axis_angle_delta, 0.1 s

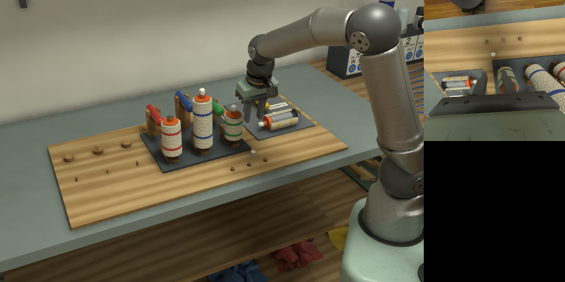R 458 -163 148, 12 -12 -99, 71 71 0, 32. Base. Camera 144 995 825, 30 -79 -54, -94 -35 -1

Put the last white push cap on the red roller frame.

position: -0.3 0.2 -4.6; rotation: -0.70 -0.72 0.00 3.6
base: 0.0 0.0 0.0
